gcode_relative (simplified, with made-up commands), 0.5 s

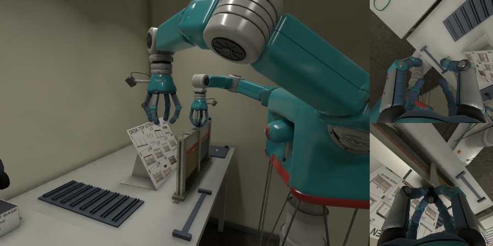R 431 -278 277, 1 0 -100, 20 98 0, 20, tips 0 -17 122, 17 0 122, 0 17 122, -17 0 122. L 499 152 373, 0 0 -100, 99 -11 0, 50, tips 0 32 123, 32 0 123, 0 -32 123, -32 0 123. Base. Camera 335 708 477, 16 -97 -19, -98 -17 3

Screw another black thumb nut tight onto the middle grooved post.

T1 G91 G1 X0.0 Y0.0 Z0.0 A0.0 B0.3 C-1.9 S5.3
T1 M100 (thumb) 0.0 -2.0 1.0
T1 M100 (index) 2.0 0.0 1.0
T1 M100 (middle) 0.0 1.9 0.9
T1 M100 (ring) -1.9 0.0 1.0
T2 G91 G1 X0.0 Y0.0 Z0.0 A0.0 B0.0 C0.0 S50.0
